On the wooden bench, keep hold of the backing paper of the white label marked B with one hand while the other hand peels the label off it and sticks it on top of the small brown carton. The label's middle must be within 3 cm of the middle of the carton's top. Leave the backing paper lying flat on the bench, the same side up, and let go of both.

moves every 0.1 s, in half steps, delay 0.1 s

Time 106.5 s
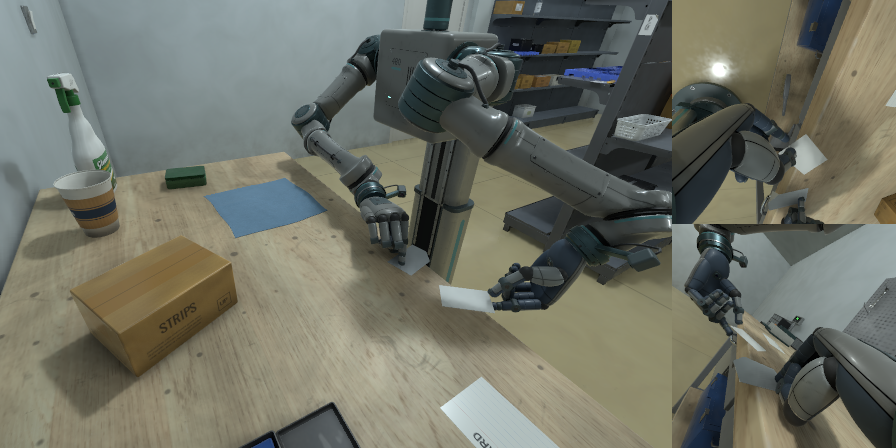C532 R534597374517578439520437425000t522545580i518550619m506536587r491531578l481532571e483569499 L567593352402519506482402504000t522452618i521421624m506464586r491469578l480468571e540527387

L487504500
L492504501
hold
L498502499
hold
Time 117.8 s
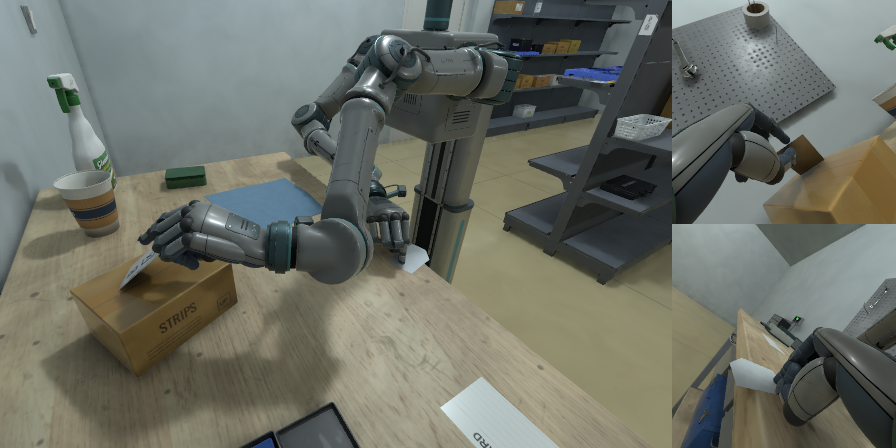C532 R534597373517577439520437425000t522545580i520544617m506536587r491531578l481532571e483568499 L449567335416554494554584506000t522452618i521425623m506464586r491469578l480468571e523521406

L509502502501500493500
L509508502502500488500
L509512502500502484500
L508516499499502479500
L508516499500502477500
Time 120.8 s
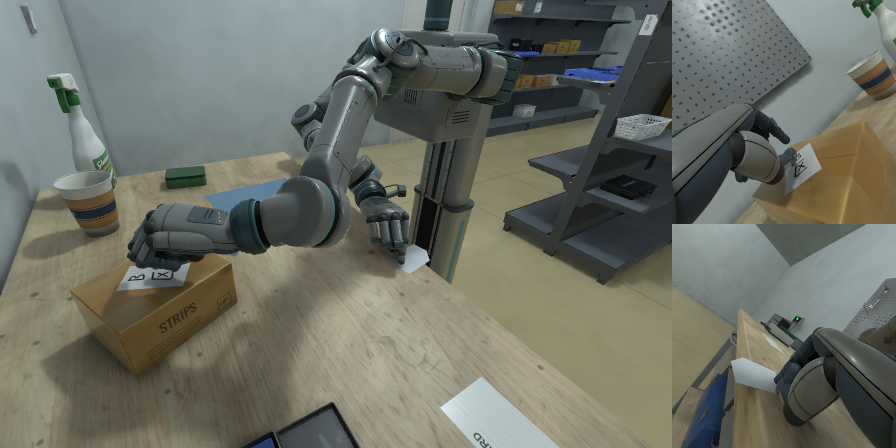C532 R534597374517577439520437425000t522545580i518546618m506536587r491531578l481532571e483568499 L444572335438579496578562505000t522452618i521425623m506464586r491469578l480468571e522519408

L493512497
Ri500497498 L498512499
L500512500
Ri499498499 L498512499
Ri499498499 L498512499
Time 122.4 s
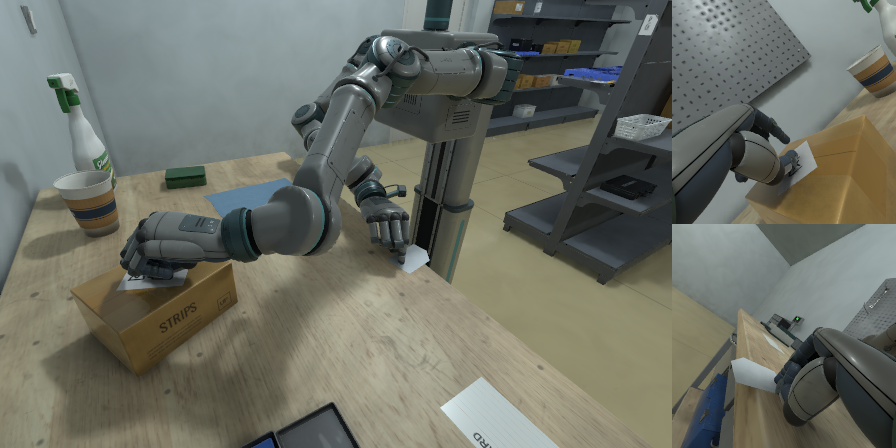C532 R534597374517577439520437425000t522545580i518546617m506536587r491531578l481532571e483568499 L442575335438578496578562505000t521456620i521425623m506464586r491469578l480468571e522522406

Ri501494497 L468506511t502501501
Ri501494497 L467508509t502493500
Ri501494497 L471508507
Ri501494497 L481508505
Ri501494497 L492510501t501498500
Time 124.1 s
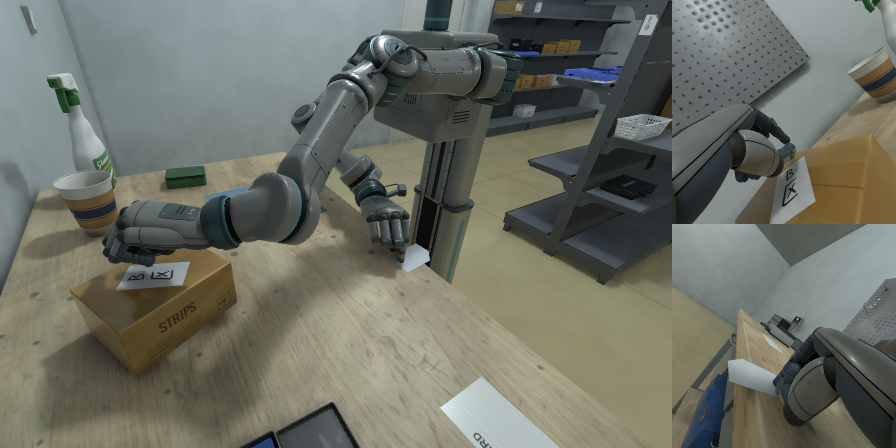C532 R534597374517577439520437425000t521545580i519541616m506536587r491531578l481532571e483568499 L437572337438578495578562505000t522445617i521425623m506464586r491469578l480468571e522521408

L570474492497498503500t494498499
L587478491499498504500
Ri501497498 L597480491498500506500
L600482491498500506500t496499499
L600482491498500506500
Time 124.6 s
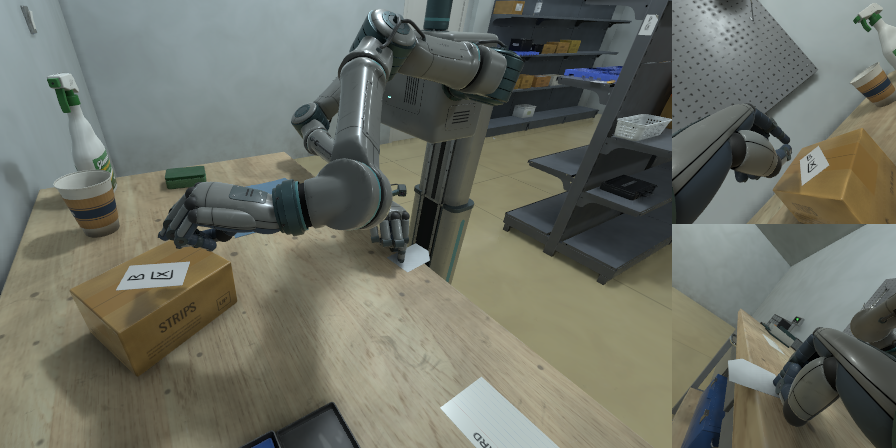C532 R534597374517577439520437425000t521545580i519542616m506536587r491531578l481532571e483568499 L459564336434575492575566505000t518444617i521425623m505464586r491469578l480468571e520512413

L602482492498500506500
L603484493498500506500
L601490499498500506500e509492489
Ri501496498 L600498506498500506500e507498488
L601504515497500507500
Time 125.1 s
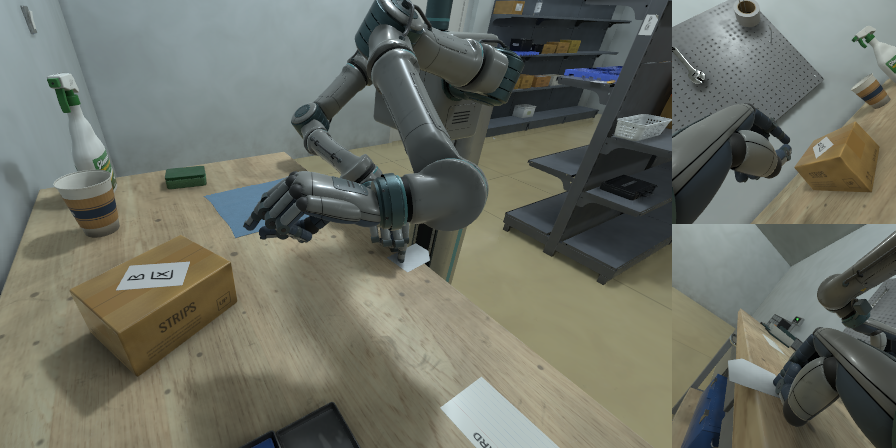C532 R534597374517577439520437425000t522545580i519542615m506536587r491531578l481532571e483568499 L486560335430571489571571504000t518444617i521425623m505464586r491469578l480468571e522507412

L601510522497498507500
Ri501495498 L598514525497498507500
L601516527497498507500e552452452
L601516525497500507500e593418429
L598514528495502509500e627412422
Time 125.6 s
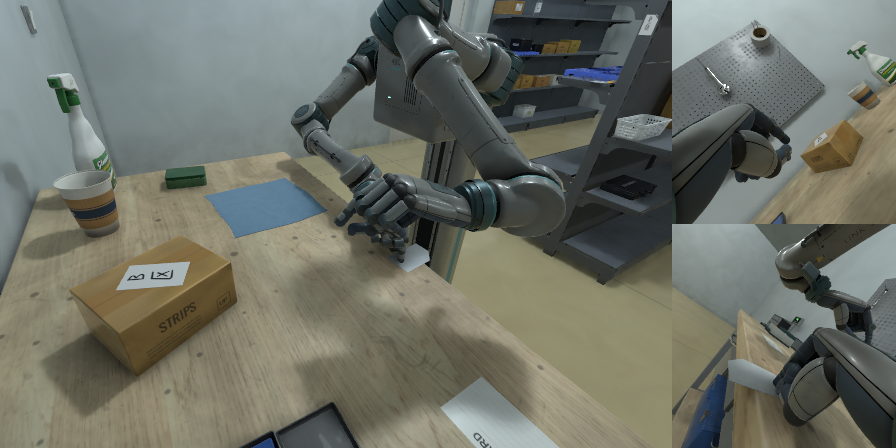C532 R534597374517577439520437425000t521545580i519542616m506536587r491531578l481532571e483568499 L513562342426565484565576503000t518443617i521425623m505464586r491469578l480468571e528502405

L599514531495500509500e640428431
Ri501496498 L596516534497500507500e643450440
L588524537497502507500e628476452
Ri501497498 L579532543495500509500e614498461
L568538550495500509500
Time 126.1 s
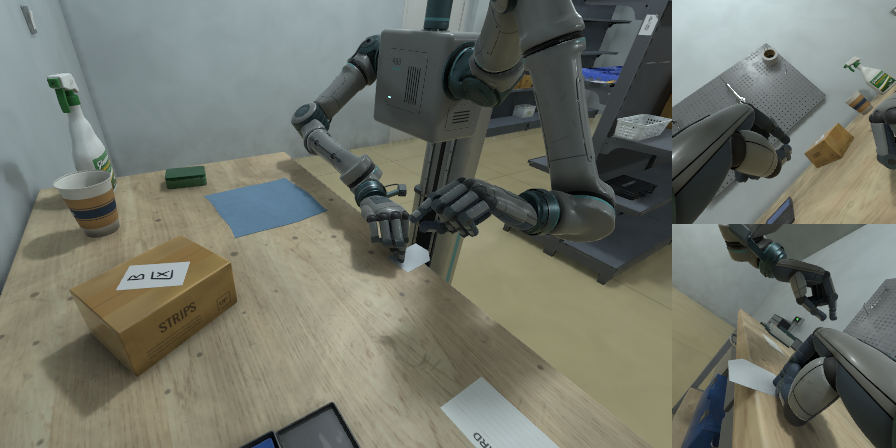C532 R534597374517577439520437425000t521545580i519542616m506536587r491531578l481532571e483568499 L538566351421557480559581500000t518443617i521425623m505464586r491469578l480468571e563485389

Ri500498499 L559544555495500509500
L555548559497500510500
L554550561495500509500
L552550560497498507500
Ri500498499 L547550553497498507500
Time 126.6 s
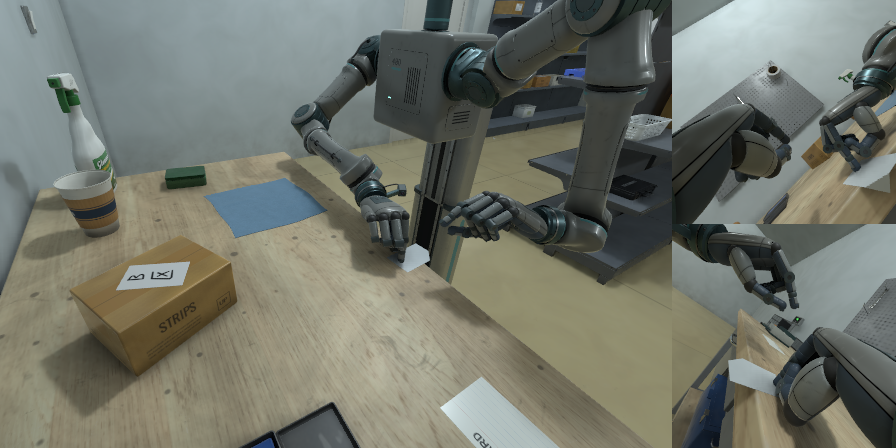C532 R534597374517577439520437425000t521545580i519542616m506536587r491531578l481532571e483568499 L554578367416549476551586497000t518443617i521425623m505464586r491469578l480468571e591492381

L536550544497500507500
Ri500499499 L522552536498500506500
L505554522e523558488
L492556509e512554489
L486552502
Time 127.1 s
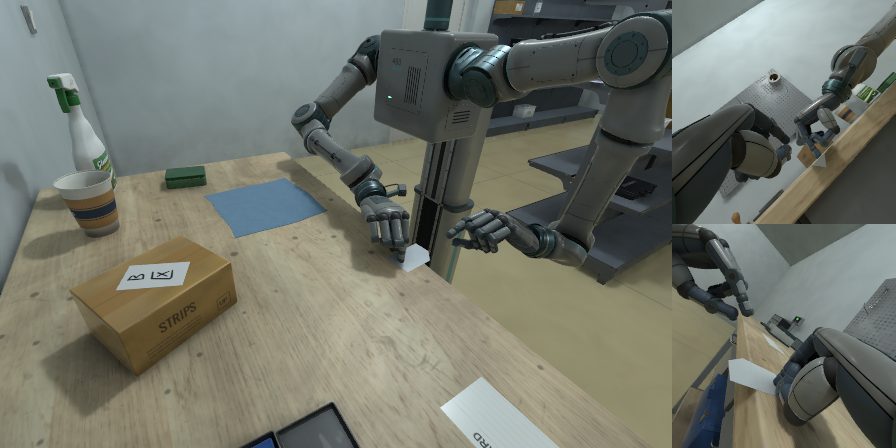C532 R534597374517577439520437425000t521545580i519542616m506536587r491531578l481532571e483568499 L560592377414543474546589495000t518443617i521425623m505464586r491469578l480468571e606508378

L487542497
Ri500498499 L493524499
L498508499
Ri500497499
hold
Li500492500
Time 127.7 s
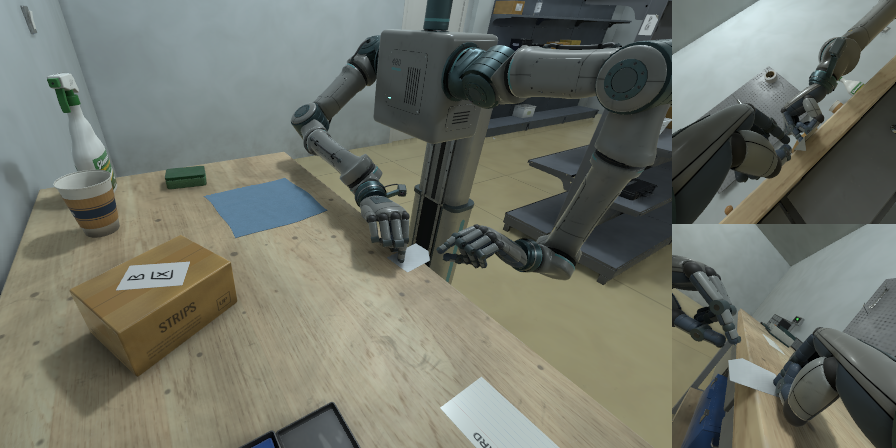C532 R534597374517577439520437425000t521545580i519542616m506536587r491531578l481532571e483568499 L558599378414544474546588495000t518443617i521425623m505464586r491469578l480468571e610517377

Li500486499
Li500486499
Li500487498
Li500489498
Ri500498499 Li500491498
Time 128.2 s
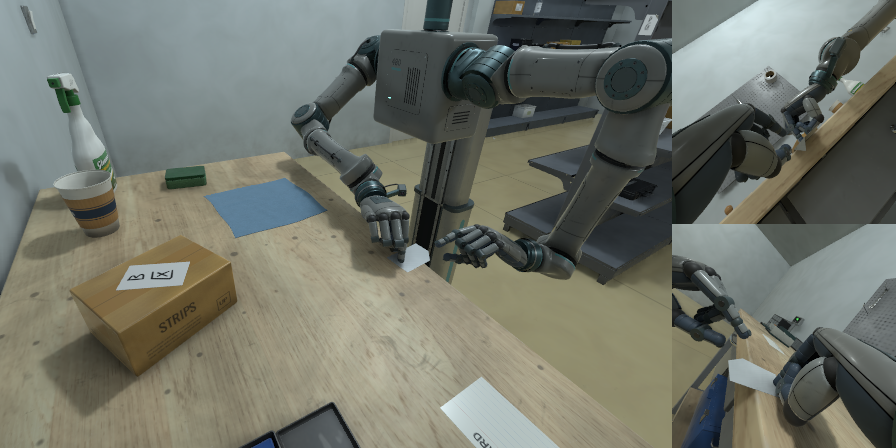C532 R534597374517577439520437425000t521545580i519542616m506536587r491531578l481532571e483568499 L558599378414544474547588495000t518443617i521408622m505464586r491469578l480468571e609516377

Li500495499
Li500497499
Ri500499499 Li500498500
Li500498500
hold
Li500497499
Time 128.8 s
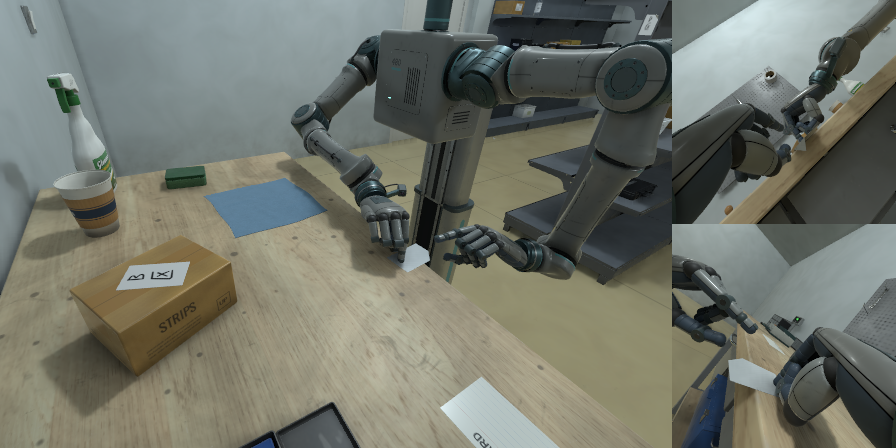C532 R534597374517577439520437425000t521545580i519542616m506536587r491531578l481532571e483568499 L558599378414544474547588495000t517443616i521399620m505464586r491469578l481468571e609516377

hold
Ri500498499 Lt500502499i501492497
Lt503511503i501492497
Ri500497499 Lt504511503i501492497
Lt503509502
hold
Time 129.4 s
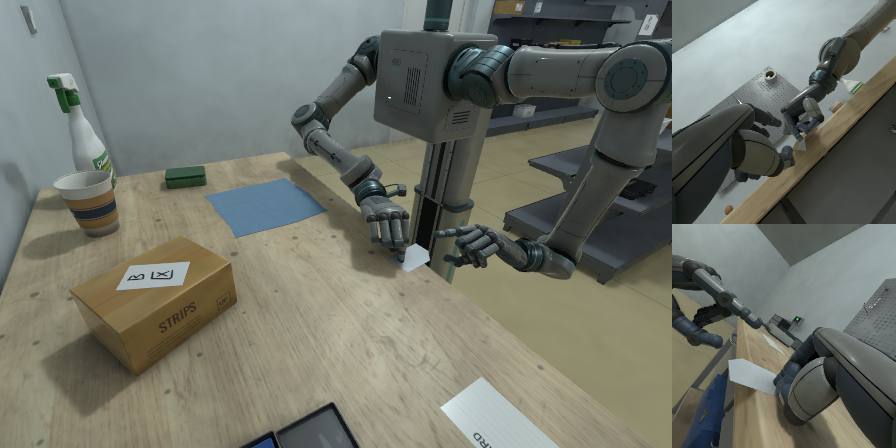C532 R534597374517577439520437425000t522545580i519542616m506536587r491531578l481532571e483568499 L558599378414544474547588495008t520450618i522390617m506464587r491469578l480468571e609516377

Ri501497498
Lt500500499
Lt500499499
Ri499496498 Lt501498499
hold
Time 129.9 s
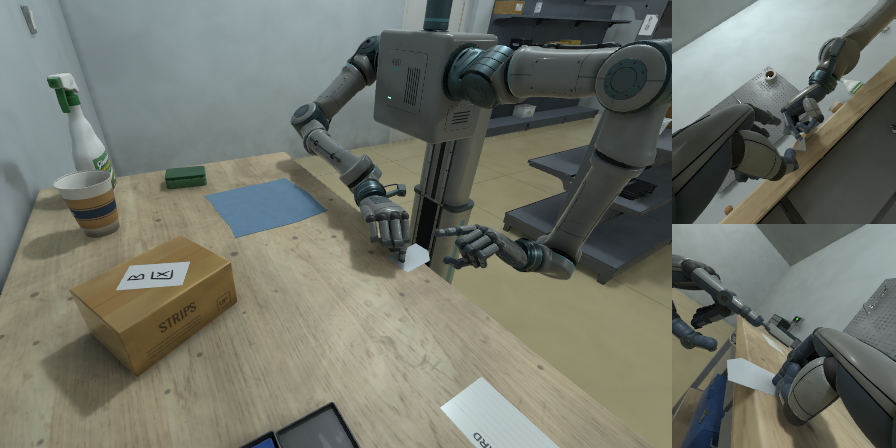C532 R533597374517577439520437425000t521545580i521543616m506536587r491531578l481532571e483568499 L558599378414544474547588495012t521453617i522388616m506464587r491469578l480468571e609516377

Ri499495498
hold
hold
Ri501494497 L496508499
Ri499497498 L491514498
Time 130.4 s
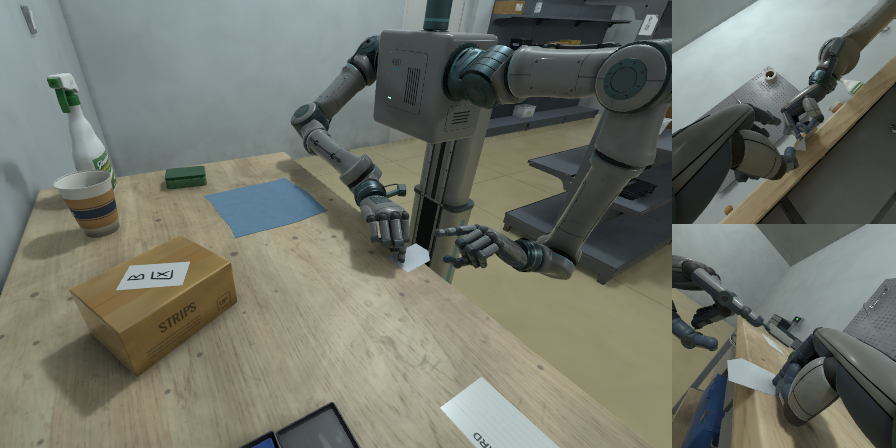C532 R534596374517577439520437425000t521545580i520542616m506536587r491531578l481532571e483568499 L558599378414544474547588495010t522451617i522388616m506464587r491469578l480468571e609516377

L490518500
Ri500498499 L488518498
L488518498
Ri500498499 L491516498
hold
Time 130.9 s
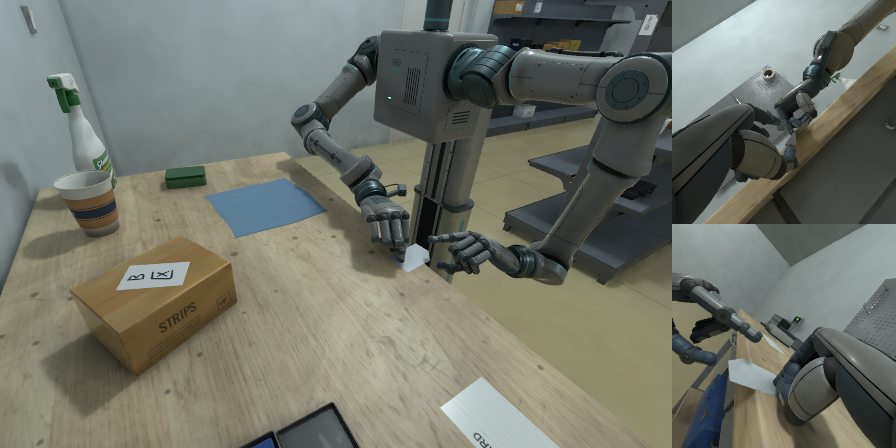C532 R534597374517577439520437425000t521545580i519542616m506536587r491531578l481532571e483568499 L555603378414544475546588495010t522451617i522388616m506464587r491469578l480468571e612521378

Ri499499499 L498504499
hold
L498500499
L498500499
L490504500
Ri500498499 L479506501
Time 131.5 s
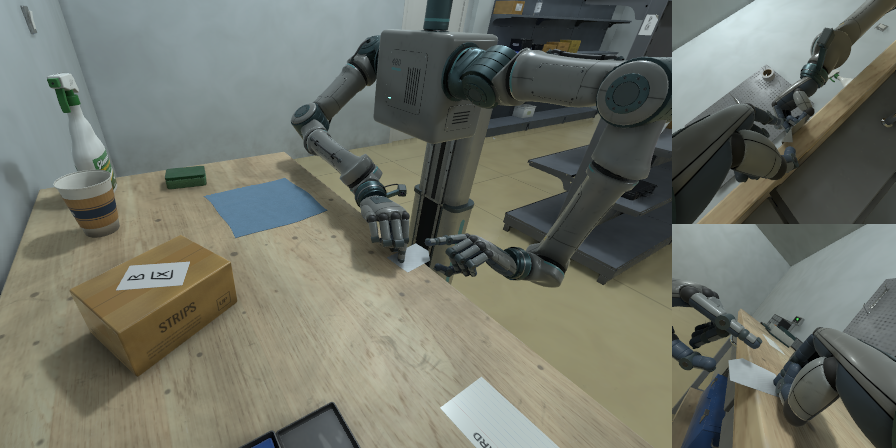C532 R534597374517577439520437425000t521545580i519542616m506536587r491531578l481532571e483568499 L554604378414544475547588495010t522451617i522388616m506464587r491469578l480468571e612522378

L476506501
L476504501
Ri500497499 L479502501
L482498501
L487496500
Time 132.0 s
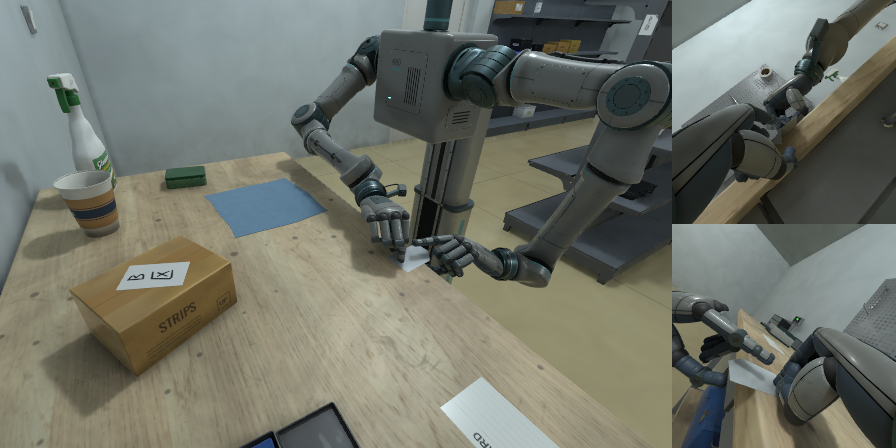C532 R534597374517577439520437425000t521545580i519542616m506536587r491531578l481532571e483568499 L548605378414544474546588495010t522451617i522388616m506464587r491469578l480468571e613523378

L493494499
L497492497
Ri500498499 L503492497
L507494498
Ri499499499 L507496498
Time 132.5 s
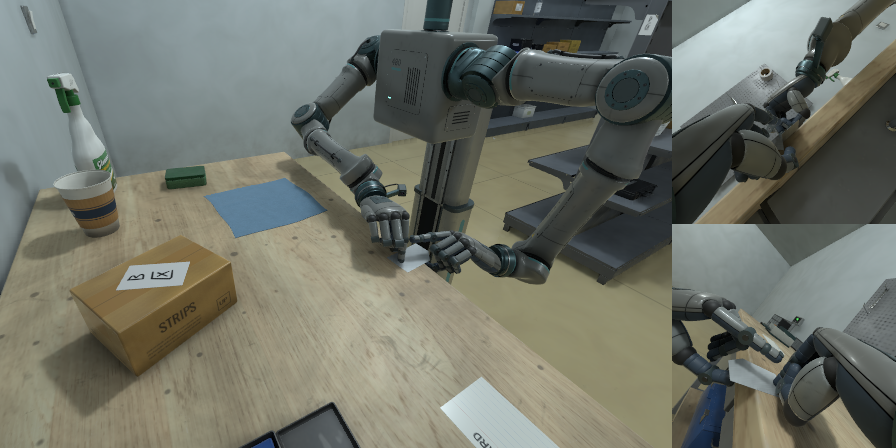C532 R534597374517577439520437425000t521545580i519542616m506536587r491531578l481532571e483568499 L547603378414544475547588495010t522451617i522388616m506464587r491469578l480468571e612521377

L510498498
L510498498
Ri499499500 L513500497
L513498497
Ri499499499 L511496496
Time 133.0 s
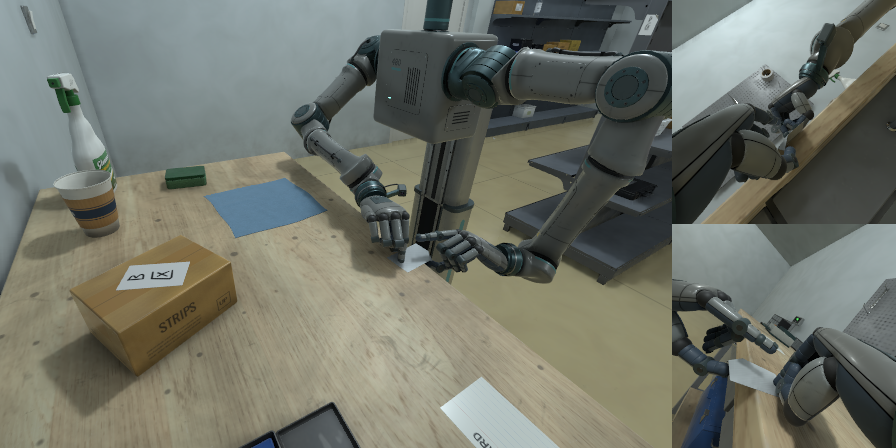C532 R534597374517577439520437425000t521545580i519543616m506536587r491531578l481532571e483568499 L550602378414544474547588495010t522451617i522388616m506464587r491469578l480468571e611520377

L510496498
Ri500497498 L508496499
Ri500496498 L508494499
L510496498
L513498497
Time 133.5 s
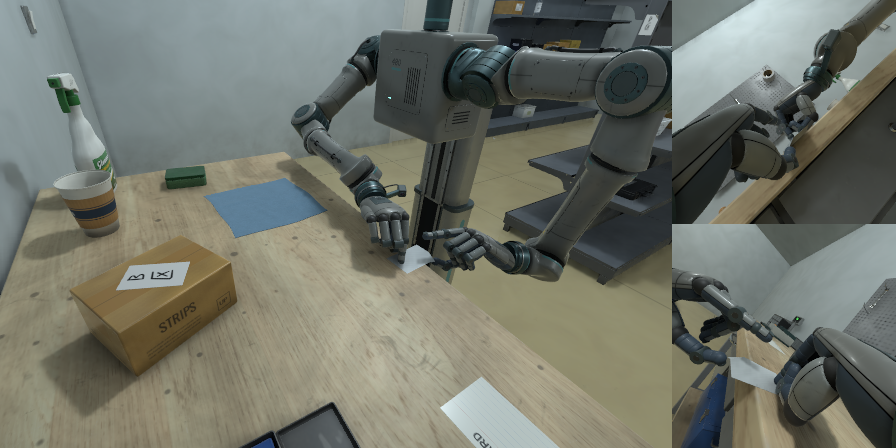C532 R534597374517577439520437425000t521545580i519545617m506536587r491531578l481532571e483568499 L553601378414544474547588495010t522451617i522388616m506464587r491469578l480468571e610518377

Ri501495498 L517496498
Ri501494498 L521494496
Ri501494497 L525488497
L525484497
Ri501495497 L517488498
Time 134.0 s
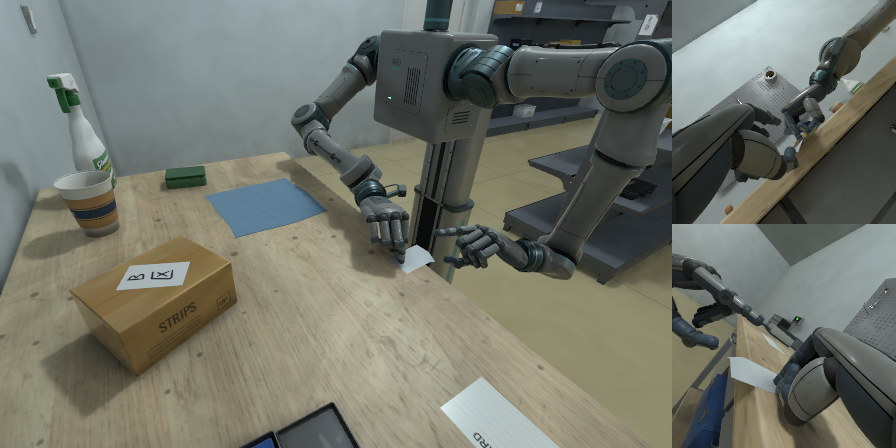C532 R534597374517577439520437425000t521545580i519544617m506536587r491531578l481532571e483568499 L559598377414544474547588495010t522451617i522388616m506464587r491469578l480468571e609516377

hold
hold
hold
Ri501494498 L490510497
L481520495
Ri501494497 L478522495
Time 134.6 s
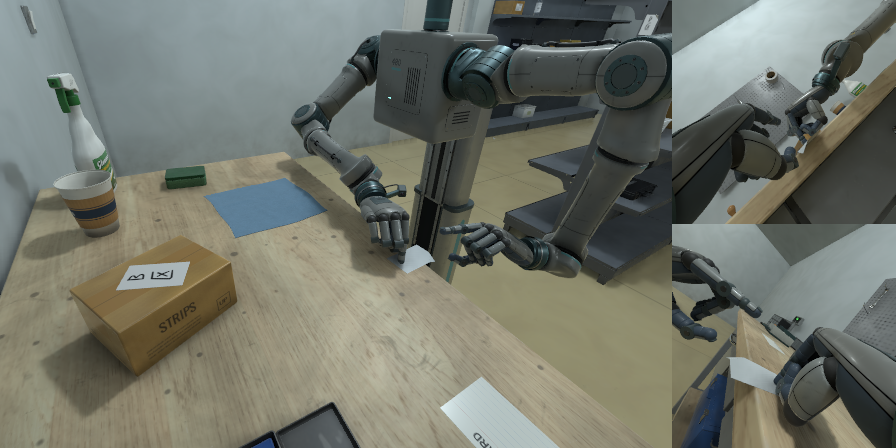C532 R534597374517577439520437425000t521545580i519544617m506536587r491531578l481532571e483568499 L559598377414544474547588495010t522451617i522388616m506464587r491469578l480468571e609515377

Ri501495497 L478520495
L477516497
L479512501
Ri499496498 L484504500
Ri500495498 L489496501
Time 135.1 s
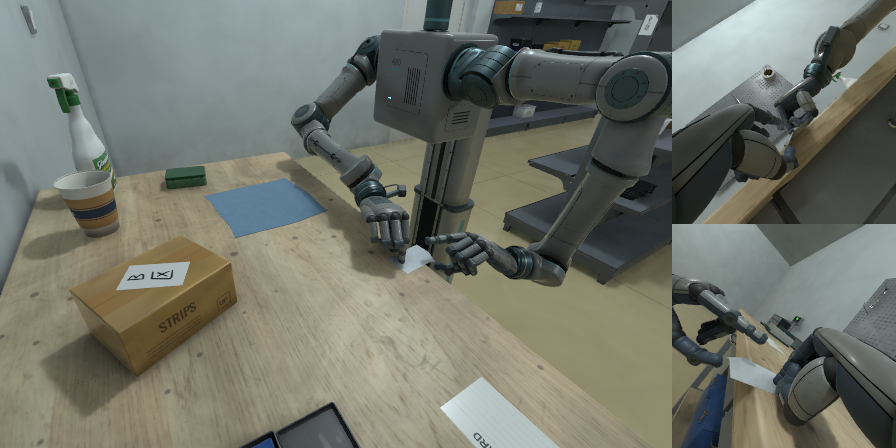C532 R534597374517577439520437425000t521545580i520544617m506536587r491531578l481532571e483568499 L553603377414544474546588495010t522451617i522388616m506464587r491469578l480468571e611520377

Ri501494497 L494492501
L497490500
L500490500
L500492500
Ri501495498 L498492499
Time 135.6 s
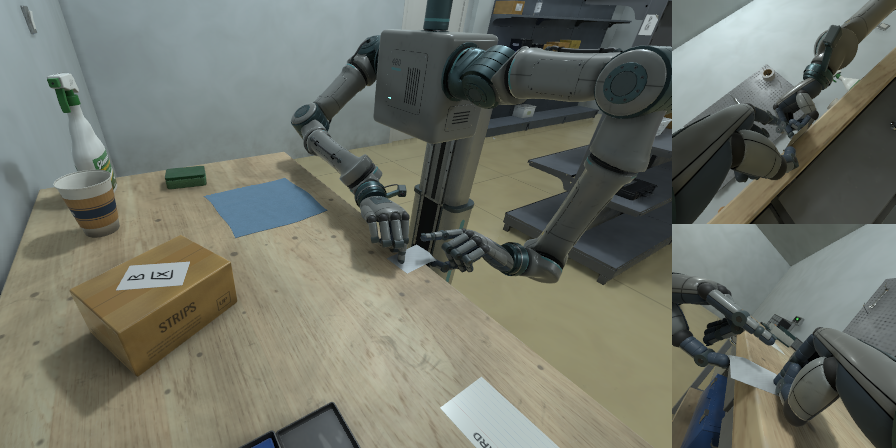C532 R534597374517577439520437425000t521545580i519543617m506536587r491531578l481532571e483568499 L552601377414544475547588495010t522451617i522388616m506464587r491469578l480468571e610518377

L500494497
L503500497
L506504499
Ri500496498 L511506499
Ri499497498 L515504497
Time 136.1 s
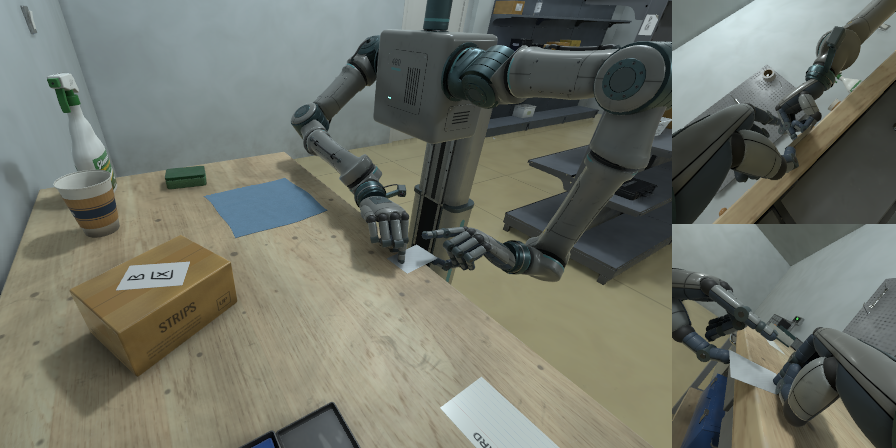C532 R534597374517577439520437425000t521544580i519544617m506536587r491531578l481532571e483568499 L552600377414544475547588495010t523451617i522388616m506464587r491469578l480468571e609517377

Ri499498498 L521500496
Ri499499499 L524492496
L525484494
L521478496
Ri499498499 L513484497
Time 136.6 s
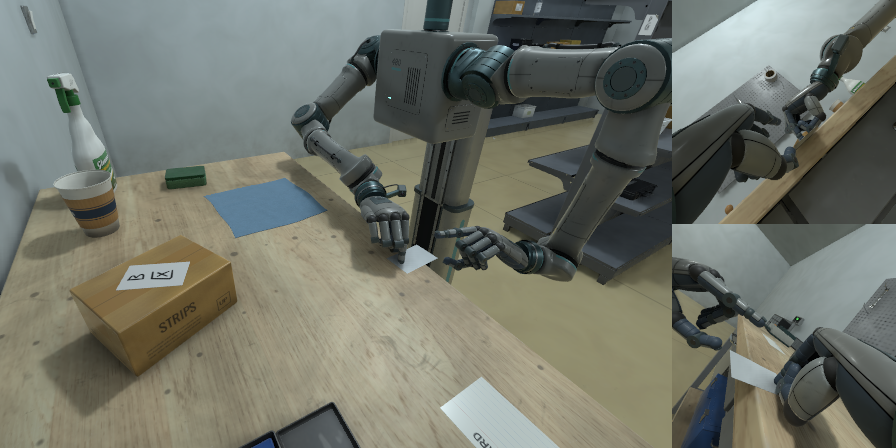C532 R534597374517577439520437425000t521545580i519545617m506536587r491531578l481532571e483568499 L558598376414544474547588495010t523451617i522388616m506464587r491469578l480468571e609516377

Ri499497499
Ri500497498
Ri500496498
R497508497i500496498 L501500498
R486506492 L505488491501502496500
R474506484i501495498 L507474482502506491500
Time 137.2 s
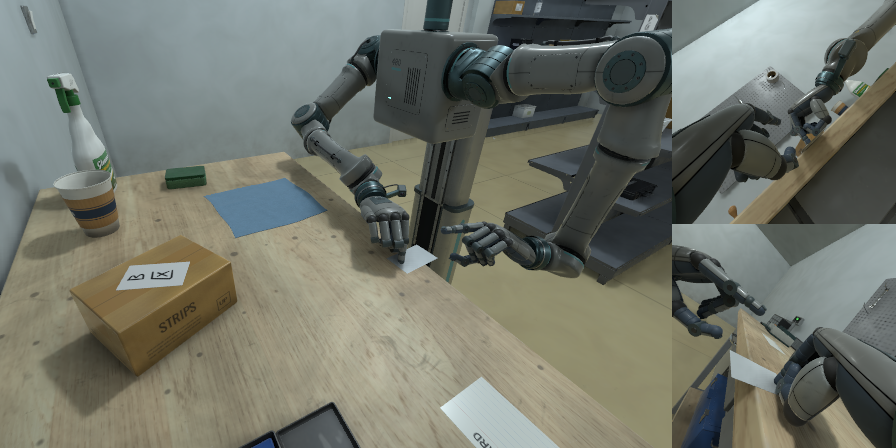C532 R534597374517577439520437425000t521545580i519544617m506536587r491531578l481532571e483568499 L560596376414544474547588495010t523451617i522388616m506464587r491469578l480468571e608514377

R467508481i501495498 L506466477503508487500
R464508478i501496498 L509464473504508485500
R462508480 L511462473504508485500
R465508480 L510464475506508487500
R466508478i500496498 L509464473506508487500
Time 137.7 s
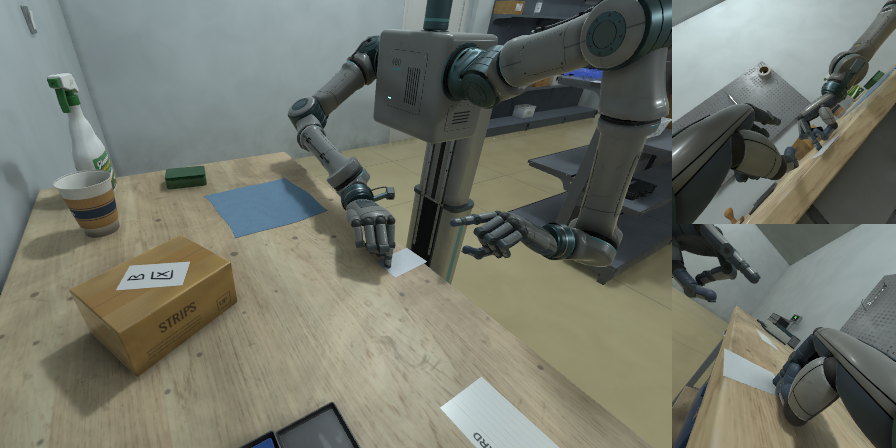C532 R526597369517577439520437425000t521545580i520543616m506536587r491531578l481532571e481563496 L563587370418555481556582494010t523451617i522388616m506464587r491469578l480468571e597500378

R469508481i500494497 L510464472504508485500
R480508489i499496498 L510466475503508487500
R488508496 L508470478503506490500
Ri500496498 L503482487e491482508
Ri500497498 Le503492503
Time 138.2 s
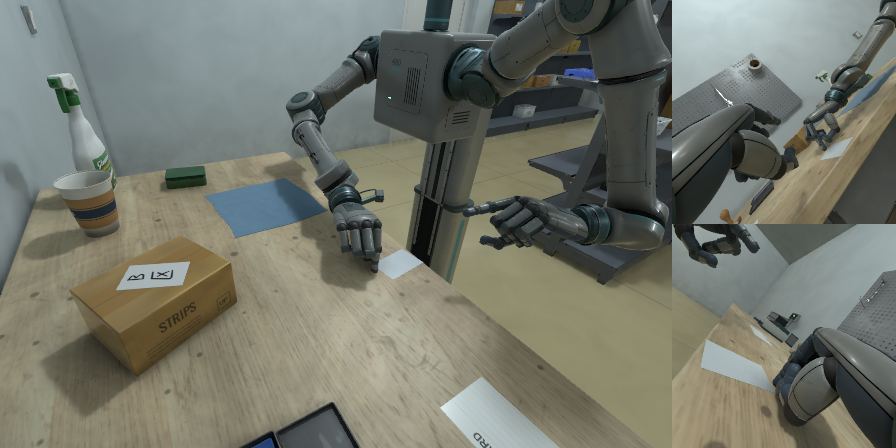C532 R520597366517578439520437425000t521545580i520541616m506536587r491531578l481532571e480559493 L566578364425565489566575493010t523451617i522388616m506464587r491469578l480468571e586491382

Ri499498499 L500502497500500500500
Ri500497499
R497506497i499499499
R497498497500500500500
R498490499i500496498
